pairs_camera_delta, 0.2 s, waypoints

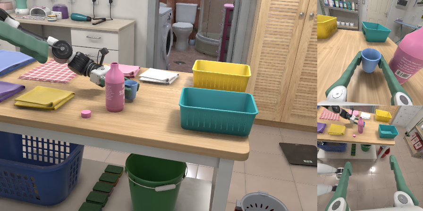R -240 -70 470, 30 31 90, 95 -16 -26, 124. L -105 -64 1175, 87 43 -26, -43 36 -83, 47. Camera 1302, 5 -91 -41

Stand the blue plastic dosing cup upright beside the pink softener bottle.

R: position x=+0 y=+0 z=+0 | L: position x=-1 y=+13 z=+6 rotation rx=+0.1 ry=-0.1 rz=+0.4 grip=-6
